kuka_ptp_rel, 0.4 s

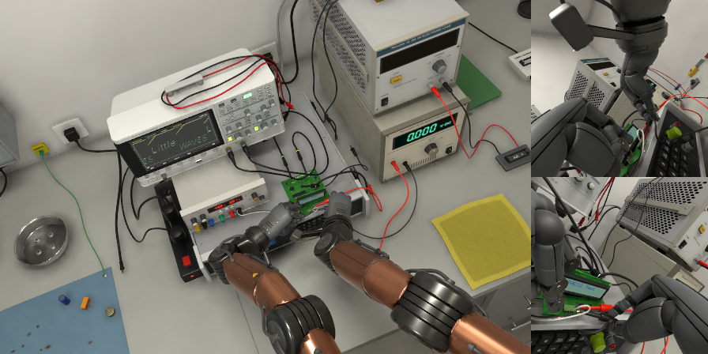R joints -46 75 -36 78 99 -33 -31, 662 12 121, 48 0 -88, 68 -63 37, 0, tips 8 32 104, 13 46 106, 5 38 53, -9 36 47. L joints -2 80 -43 51 -67 -88 53, 665 86 130, 29 -69 -67, -24 62 -74, 0, tips 18 -37 67, 15 -40 105, 5 -37 62, -8 -34 55. Torso joints 126. Camera 62 224 1229, 56 -7 -83, -35 -93 -15

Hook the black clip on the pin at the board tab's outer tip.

R: PTP_REL {A1 -0.47, A2 1.46, A3 -0.75, A4 -0.24, A5 -1.05, A6 -0.94, A7 1.29}
L: PTP_REL {A1 0.02, A2 0.02, A3 0.01, A4 -0.05, A5 0.00, A6 0.01, A7 0.03}
